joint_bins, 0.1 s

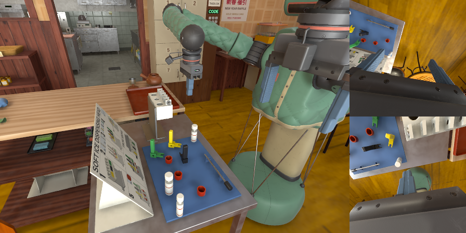R joints 117 35 -105 117 -70 81 -97, 636 -47 228, 0 0 -100, -9 -100 0, 0. L joints 135 62 -115 108 114 -98 44, 673 389 367, 0 0 -100, 0 100 0, 110. Torso joints 447. Base. Camera 993 564 519, -37 -78 -50, -91 42 1

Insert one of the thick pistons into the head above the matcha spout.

125 125 127 128 125 125 131 0 128 128 128 128 128 128 128 255 128 128 128 128
